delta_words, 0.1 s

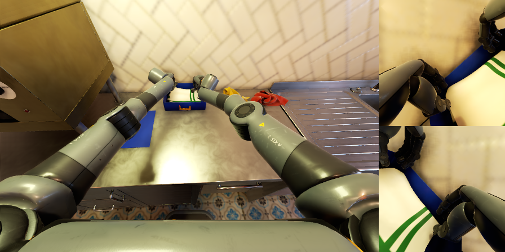R 51 509 732, -4 93 37, -28 -36 89, 22, tips 17 27 123, 25 66 125, 6 64 124, -14 66 121. L -119 495 732, 5 96 28, -14 28 -95, 22, tips 16 -27 123, 25 -66 125, 6 -64 124, -14 -66 121. Base. Head 0 52. Camera 1465, 0 78 62, 100 0 0

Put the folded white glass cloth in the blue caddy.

R right 5 up 13 away 5 cw 1 open 1t500500500i500499499m500502501r500500500 L left 1 up 12 away 4 tipaway 0 open 1t500500500i500501500m500497501r500500500 B500500500
